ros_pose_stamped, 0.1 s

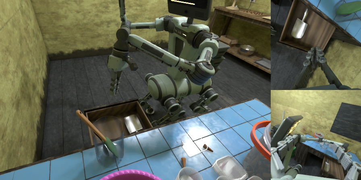R 371 -67 603, -32 94 -7, 94 33 5, 116. L 666 322 247, 22 12 -97, 73 64 24, 5. Camera 790 844 673, -32 -72 -62, -93 36 5
right_pose: {position: {x: 0.3707, y: -0.0670, z: 0.6027}, orientation: {x: -0.409, y: -0.607, z: -0.411, w: 0.544}}
right_gripper: {position: 0.1160}
left_pose: {position: {x: 0.6656, y: 0.3221, z: 0.2474}, orientation: {x: 0.414, y: 0.902, z: 0.100, w: 0.076}}
left_gripper: {position: 0.0046}

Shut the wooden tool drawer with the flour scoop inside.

right_pose: {position: {x: 0.3707, y: -0.0672, z: 0.6026}, orientation: {x: -0.409, y: -0.607, z: -0.411, w: 0.544}}
left_pose: {position: {x: 0.6623, y: 0.2713, z: 0.2118}, orientation: {x: 0.481, y: 0.869, z: 0.116, w: 0.022}}
left_gripper: {position: 0.0000}
